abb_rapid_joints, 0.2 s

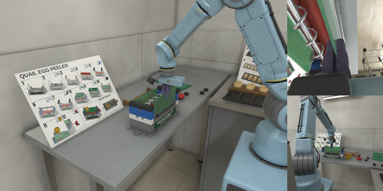R joints -27 24 -31 115 3 52 62, 494 18 139, 0 0 -100, -100 1 0, 3. Torso joints 585. Base. Camera 109 755 474, 52 -77 -38, -83 -56 0
MoveAbsJ [-27.3,24.1,-31.5,115.3,3.4,52.3,62.3], vmax, fine, tool0;
g_MoveTo 2.8;
Set_torso [585.1];
Set_base [0.0,0.0,0.0];

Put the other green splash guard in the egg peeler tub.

MoveAbsJ [-26.6,25.3,-30.7,116.3,5.3,49.9,62.0], vmax, fine, tool0;
g_MoveTo 0.0;
